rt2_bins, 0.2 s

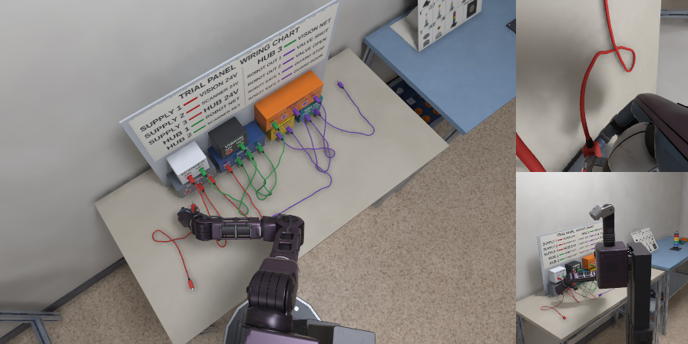R 390 -432 68, 9 -79 -60, 83 40 -40, 3, tips 13 27 104, 14 49 106, 6 37 53, -8 36 47, -18 35 43. Base. Camera 85 -105 1322, 7 -38 -92, -99 -16 -1

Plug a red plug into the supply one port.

0 127 125 128 125 140 153 255 128 128 128 128 128 128 128 128 128 128 128 128 128 128 128 128 128 128
